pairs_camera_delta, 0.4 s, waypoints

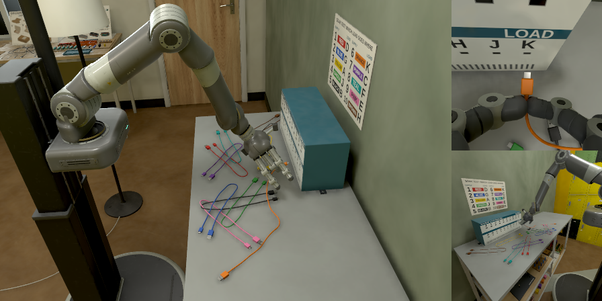R 205 58 1342, 69 64 33, -5 50 -86, 0, tips 0 -11 159, 30 103 173, 0 9 161, -30 95 176. Base. Camera 893, -5 -83 -55

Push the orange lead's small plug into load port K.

position x=+17 y=+10 z=+8 rotation rx=-0.2 ry=+2.1 rz=-0.4 thumb thumb_x=+0 thumb_y=+16 thumb_z=-11 index index_x=+0 index_y=+5 index_z=-3 middle middle_x=+0 middle_y=-25 middle_z=-18 ring ring_x=+0 ring_y=-1 ring_z=+0 | base forward=+0 left=+0 turn_left=+0.0
